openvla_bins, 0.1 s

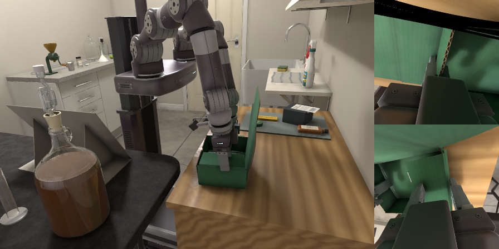R 125 116 790, 19 82 53, -21 56 -80, 55. L 169 103 1014, 5 92 40, -22 40 -89, 6. Base. Camera 519, -5 -92 -40

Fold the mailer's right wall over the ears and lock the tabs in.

129 131 128 123 133 120 149 128 128 128 128 128 128 11 128 128 128
